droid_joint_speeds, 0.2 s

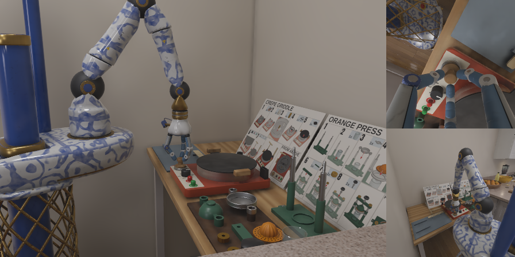R joints 20 29 -6 135 10 17 -13, 346 -142 84, 0 0 -100, 93 -37 0, 27, tips 0 -22 146, 19 11 146, -19 10 146. Torso joints 577. Base. Camera -349 -1110 462, 60 77 -22, 79 -62 0

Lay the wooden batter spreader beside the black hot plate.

[-0.16, -0.28, -0.13, -0.06, -0.09, 0.35, 0.13, 0.77, 0.000, -0.006, 0.000, 0.006, 0.005, 0.000, -0.004, 0.005, 0.000, 0.000, 0.000, 0.000, 0.00]
